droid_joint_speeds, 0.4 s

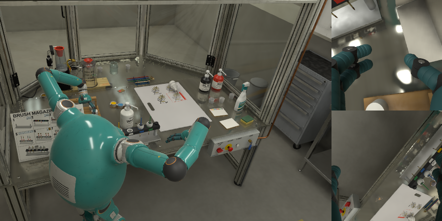R joints 74 132 -58 121 143 -83 -90, 243 -380 344, 4 41 -91, -20 90 39, 126, tips 0 -75 146, 12 74 147, -12 74 147. L joints 85 95 -107 95 -35 77 121, 308 379 131, -32 -59 -74, -66 70 -28, 44, tips 0 33 146, 12 -28 147, -12 -27 147. Torso joints 487. Base. Camera -732 -820 1334, 71 40 -58, 56 -82 11

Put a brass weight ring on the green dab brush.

[0.00, 0.00, 0.00, 0.00, 0.00, 0.00, 0.00, 0.00, 0.000, 0.000, 0.000, 0.000, 0.000, 0.000, 0.000, 0.000, 0.000, 0.01, 0.34, 0.04, 0.23, -0.63, -0.26, -0.16, 0.72, 0.000, -0.005, -0.001, 0.000, 0.009, -0.002, 0.000, 0.009, -0.002, 0.000, 0.000, 0.000, 0.000]
